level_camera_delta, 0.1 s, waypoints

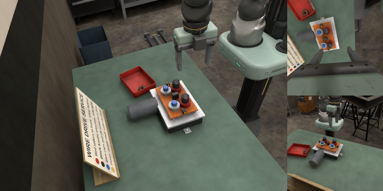R 106 425 537, 0 100 0, 98 0 18, 80. Camera 648, -8 71 70, 99 12 0

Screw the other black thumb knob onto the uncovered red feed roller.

done
